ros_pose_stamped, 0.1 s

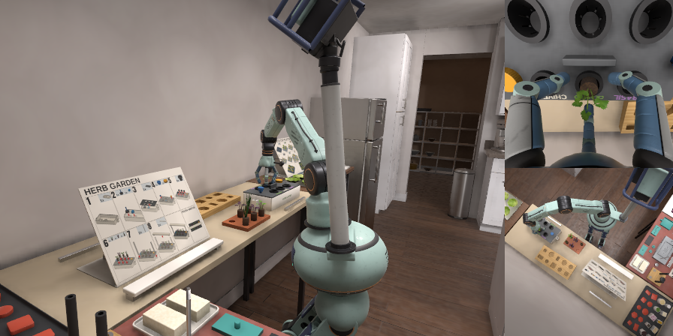R 311 -528 101, 1 -1 -100, 72 70 0, 65, tips 0 -41 147, 35 21 147, -35 20 147. Base. Camera -86 1150 517, 27 -94 -19, -96 -28 3
pose: {position: {x: 0.3109, y: -0.5277, z: 0.1009}, orientation: {x: 0.390, y: 0.921, z: -0.003, w: 0.005}}
gripper: {position: 0.0655}
thumb: {thumb_x: 0.0000, thumb_y: -0.0408, thumb_z: 0.1469}
index: {index_x: 0.0352, index_y: 0.0205, index_z: 0.1467}
middle: {middle_x: -0.0353, middle_y: 0.0203, middle_z: 0.1467}
base: {forward: 0.0000, left: 0.0000, turn_left: 0.000}

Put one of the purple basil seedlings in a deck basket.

pose: {position: {x: 0.3109, y: -0.5277, z: 0.1149}, orientation: {x: 0.390, y: 0.921, z: -0.003, w: 0.005}}
gripper: {position: 0.0660}
thumb: {thumb_x: 0.0000, thumb_y: -0.0412, thumb_z: 0.1468}
index: {index_x: 0.0354, index_y: 0.0209, index_z: 0.1467}
middle: {middle_x: -0.0354, middle_y: 0.0200, middle_z: 0.1466}
